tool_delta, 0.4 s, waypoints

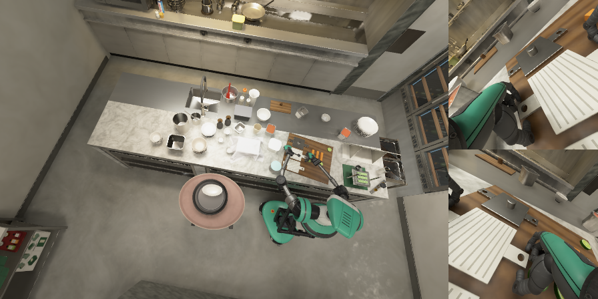R 998 1919 686, -17 98 6, 33 0 94, 27, tips 16 18 106, 16 76 107, 6 44 74, -10 40 66, -22 39 60. L 795 1918 757, -1 100 -1, -34 -1 -94, 28, tips 17 -18 107, 16 -77 108, 6 -44 75, -10 -40 67, -21 -39 59. Base. Camera 1925, 5 93 37, 100 -5 0

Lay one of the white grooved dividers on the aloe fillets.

R500500501500500500493t500505500i500494500m500500500r500500500l500500500 L500500500500500500493t500495500i500506500m500501500r500500500l500500499 B500500500
